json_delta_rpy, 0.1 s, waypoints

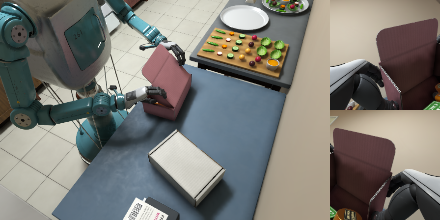R 489 -100 115, 60 52 -60, 64 12 75, 48, tips 16 15 124, 21 79 125, 4 78 125. L 492 108 116, 58 -54 -61, -65 14 -75, 47, tips 15 -16 125, 21 -79 126, 4 -78 126. Base. Camera 763 -639 790, -26 57 -78, 93 36 -5

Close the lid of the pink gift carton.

{"right": {"position": {"x": 3.7, "y": -5.7, "z": -4.6}, "rotation": {"roll": -3.0, "pitch": 9.8, "yaw": 4.8}, "grip": 0.49, "thumb": {"thumb_x": 1.1, "thumb_y": -0.3, "thumb_z": 0.0}, "index": {"index_x": 0.0, "index_y": -2.7, "index_z": 0.0}, "middle": {"middle_x": 0.2, "middle_y": -1.2, "middle_z": -0.7}}, "left": {"position": {"x": 4.0, "y": 4.9, "z": -5.4}, "rotation": {"roll": 3.4, "pitch": 9.3, "yaw": -4.9}, "grip": 0.48, "thumb": {"thumb_x": 0.8, "thumb_y": 0.1, "thumb_z": -0.9}, "index": {"index_x": 0.0, "index_y": 3.0, "index_z": 0.0}, "middle": {"middle_x": -0.1, "middle_y": 0.0, "middle_z": -0.1}}, "base": {"forward": 0.0, "left": -0.2, "turn_left": 0.0}}
